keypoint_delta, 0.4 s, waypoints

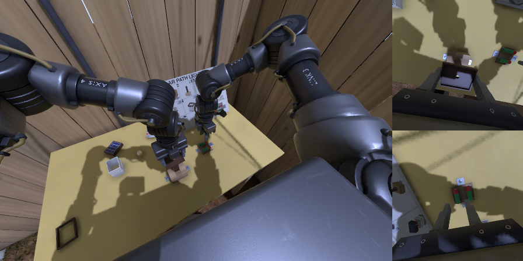R 39 534 406, 0 100 0, 49 0 -87, 34. L -89 472 245, -1 100 1, 87 0 49, 71. Base. Camera 621, 0 77 64, 100 0 0

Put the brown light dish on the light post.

R500500500 L500510500492500495508500505 B500500500
